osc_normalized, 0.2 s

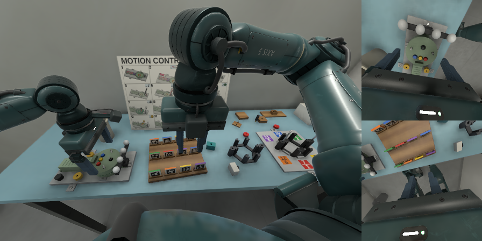R 274 -107 177, 0 0 -100, -28 -96 0, 33. L 407 134 79, 0 0 -100, -96 27 0, 105. Base. Head -19 40. Camera 110 -27 409, 72 -25 -64, -32 -95 0

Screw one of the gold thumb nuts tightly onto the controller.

[0.000, 0.000, 0.000, 0.000, 0.000, 0.000, 0.39, 0.022, 0.025, 0.065, 0.001, -0.003, 0.146, -0.18, 0.000, 0.000, 0.000, 0.000, 0.000]
